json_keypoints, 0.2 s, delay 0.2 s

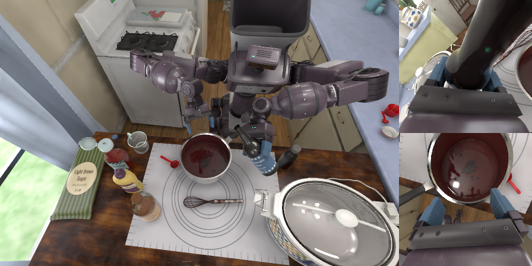R 585 -263 188, 50 23 -84, 42 -91 0, 94. L 734 -48 266, 94 -10 -32, -30 -64 -71, 67. Camera 1063 -200 861, -55 -8 -83, -11 99 -2
{"right": {"points": [525.2, -290.7, 288.5, 560.8, -211.3, 188.2, 609.0, -314.2, 188.2]}, "left": {"points": [621.3, -36.1, 303.8, 721.3, -75.6, 235.2, 747.7, -20.6, 296.6]}}

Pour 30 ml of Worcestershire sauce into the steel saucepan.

{"right": {"points": [525.7, -290.0, 288.1, 561.5, -210.8, 187.7, 609.4, -313.9, 187.8]}, "left": {"points": [609.0, 50.2, 366.2, 696.0, -14.5, 302.1, 729.6, 48.6, 330.0]}}
